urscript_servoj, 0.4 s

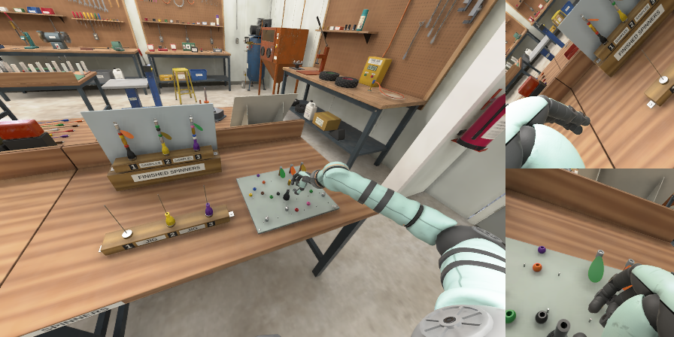R joints 23 70 -19 102 72 -56 73, 538 -370 62, 14 40 -91, 94 -33 0, 14, tips 14 20 91, 14 58 92, 5 36 62. L joints -35 84 80 132 131 -105 64, 307 400 318, 0 0 -100, -100 0 0, 81, tips 13 10 103, 18 -89 104, 3 -90 105. Torso joints 227. Base. Head -20 32. Camera 153 -31 549, 72 -29 -63, -34 -94 5
servoj([0.4019, 1.2300, -0.3361, 1.7843, 1.2534, -0.9746, 1.2719]) # right
rq_move(210) # right
set_thumb([0.014, 0.020, 0.091]) # right
set_index([0.014, 0.058, 0.092]) # right
set_middle([0.005, 0.036, 0.062]) # right
servoj([-0.6165, 1.4642, 1.4036, 2.3085, 2.2795, -1.8280, 1.1221]) # left
rq_move(0) # left
set_thumb([0.013, 0.010, 0.103]) # left
set_index([0.018, -0.089, 0.104]) # left
set_middle([0.003, -0.090, 0.105]) # left
set_torso([0.227])
set_base([0.000, 0.000, 0.0000])
set_head([-0.3521, 0.5507])

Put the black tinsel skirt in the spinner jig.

servoj([0.3970, 1.2273, -0.3356, 1.7771, 1.2455, -0.9694, 1.2732]) # right
rq_move(208) # right
